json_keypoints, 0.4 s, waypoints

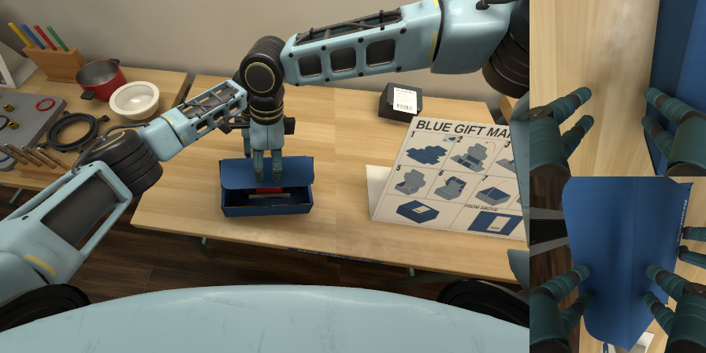R 396 -8 199, -15 -1 -99, 99 3 -15, 58, tips 19 -37 131, 19 37 131, -19 37 131, -19 -38 131. L 549 28 65, 0 0 -100, -100 -4 0, 57, tips 18 37 131, 19 -37 131, -19 -37 131, -19 37 131. Base. Head 0 60. Camera 122 0 631, 49 0 -87, -1 -100 0
{"right": {"points": [414.7, -6.3, 317.4, 357.8, -8.7, 204.7, 435.1, -6.3, 192.8], "thumb": [18.6, -37.2, 130.8], "index": [18.6, 37.3, 130.9], "middle": [-18.6, 36.7, 130.9], "ring": [-18.6, -37.5, 131.3]}, "left": {"points": [548.7, 27.9, 184.9, 510.5, 27.1, 64.8, 587.5, 29.9, 65.0], "thumb": [18.3, 36.5, 130.8], "index": [18.6, -36.7, 131.0], "middle": [-18.6, -36.7, 131.1], "ring": [-18.6, 36.8, 131.0]}, "base": [0.0, 0.0, 0.000], "head": [-0.008, 1.055]}

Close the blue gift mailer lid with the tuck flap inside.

{"right": {"points": [370.1, -7.8, 280.0, 350.6, -9.1, 155.2, 428.2, -6.1, 167.9], "thumb": [18.6, -36.5, 130.7], "index": [18.6, 37.7, 131.2], "ring": [-18.6, -36.6, 130.3]}, "left": {"points": [547.1, 27.9, 184.1, 508.5, 27.1, 64.1, 586.2, 29.9, 64.2], "thumb": [19.3, 38.2, 131.8], "index": [18.6, -36.9, 130.8], "middle": [-18.6, -37.1, 131.2], "ring": [-18.6, 37.1, 130.5]}}
